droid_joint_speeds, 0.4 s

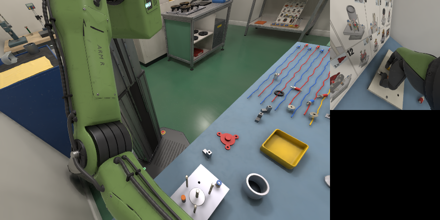R joints 19 39 63 -91 95, 426 -585 891, 0 0 -100, -36 -93 0, 8, tips 17 30 107, 18 64 107, 6 43 74, -10 40 66. Torso joints 817. Base. Camera 380 -449 1351, -36 60 -72, 91 40 -13

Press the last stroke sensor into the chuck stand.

[0.00, 0.00, -0.01, 0.00, 0.00, 0.91, 0.000, 0.000, 0.000, 0.000, 0.000, 0.000, 0.000, 0.000, 0.000, 0.000, 0.000, 0.000, -0.019, 0.000, 0.000, 0.000]
